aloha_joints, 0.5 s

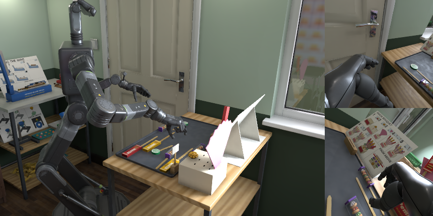R joints 25 66 -51 114 7 -51 75, 475 -340 115, 30 -4 -95, 94 -14 31, 32, tips 15 14 124, 15 79 126, 6 43 75, -10 40 66, -21 39 59. L joints -20 14 9 132 26 -54 45, 381 223 140, 41 -58 -71, -87 -49 -10, 96, tips 15 12 123, 21 -106 124, 4 -106 125, -13 -107 122, -28 -104 102. Torso joints 381. Base. Camera 60 -1696 789, 22 91 -35, 97 -23 2
[-0.345, 0.244, 0.155, 2.304, 0.459, -0.934, 0.781, 1.00, 0.015, 0.012, 0.123, 0.021, -0.106, 0.124, 0.004, -0.106, 0.125, -0.013, -0.107, 0.122, -0.028, -0.104, 0.102, 0.444, 1.155, -0.883, 1.987, 0.130, -0.893, 1.300, 0.33, 0.015, 0.014, 0.124, 0.015, 0.079, 0.126, 0.006, 0.043, 0.075, -0.010, 0.040, 0.066, -0.021, 0.039, 0.059, 0.381, 0.000, 0.000, 0.000]

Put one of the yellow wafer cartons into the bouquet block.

[-0.345, 0.244, 0.155, 2.305, 0.459, -0.935, 0.782, 1.00, 0.015, 0.012, 0.123, 0.021, -0.106, 0.124, 0.004, -0.106, 0.125, -0.013, -0.107, 0.122, -0.028, -0.104, 0.102, 0.207, 1.085, -0.788, 2.119, -0.039, -1.031, 1.748, 0.34, 0.016, 0.014, 0.124, 0.015, 0.080, 0.126, 0.006, 0.043, 0.074, -0.010, 0.040, 0.066, -0.021, 0.039, 0.059, 0.381, 0.000, 0.000, 0.000]
